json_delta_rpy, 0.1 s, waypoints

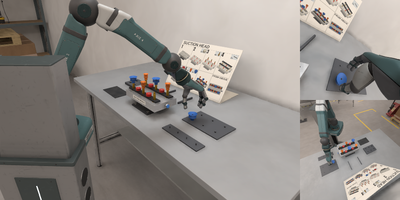R 221 -537 79, 0 0 -100, 26 -97 0, 53, tips 15 13 125, 24 80 126, 7 80 126. Base. Camera -639 -385 511, 90 4 -43, 4 -100 -1

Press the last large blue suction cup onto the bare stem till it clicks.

{"arm": {"position": {"x": -3.0, "y": -0.2, "z": -16.1}, "thumb": {"thumb_x": 0.1, "thumb_y": 0.0, "thumb_z": 0.0}, "index": {"index_x": 0.0, "index_y": 0.2, "index_z": 0.0}, "middle": {"middle_x": -0.1, "middle_y": -0.2, "middle_z": -0.1}}}
